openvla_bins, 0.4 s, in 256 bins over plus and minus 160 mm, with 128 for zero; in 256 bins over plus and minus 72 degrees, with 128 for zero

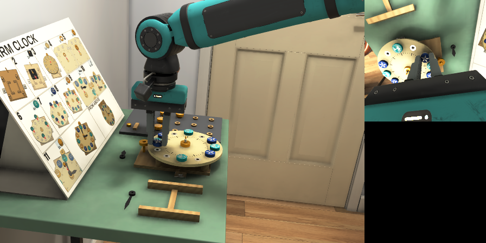R -53 38 876, -6 92 39, -99 -10 8, 19. Camera 439, 6 -92 -39

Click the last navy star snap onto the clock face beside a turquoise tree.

128 130 130 128 128 128 0
